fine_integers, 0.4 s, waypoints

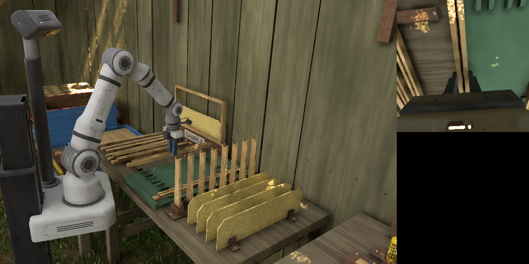R 485 205 86, 0 1 -100, 28 -96 -1, 24. Base. Camera 65 -1247 748, 33 88 -34, 94 -34 3
48463,20473,8565,-31008,-4430,-5,2433,0,0,0

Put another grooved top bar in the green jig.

52141,7864,8340,-31064,-4426,-15,35,-2,0,1
